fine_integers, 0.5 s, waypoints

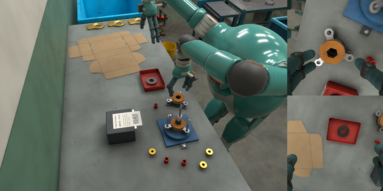R 400 -259 271, 0 0 -100, 0 100 0, 126, tips 0 -75 146, 12 74 147, -12 74 147. L 359 -23 88, 1 0 -100, 99 15 1, 66, tips 0 42 145, 12 -41 147, -12 -41 147. Base. Camera 778 530 715, -29 -66 -70, -91 42 -1
39988,-25860,27149,-18,-31409,2,12610,0,-7490,14558,1152,7365,14673,-1151,7365,14673,35872,-2304,8834,20450,23729,109,6644,0,4241,14548,1151,-4125,14659,-1152,-4100,14665,0,0,0

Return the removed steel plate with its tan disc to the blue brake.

40000,-25873,27169,-21,-31412,-7,12610,0,-7487,14559,1151,7360,14675,-1151,7361,14675,35403,-2222,4738,20225,23899,79,6695,0,4266,14549,1151,-4160,14661,-1151,-4136,14668,0,5,-3
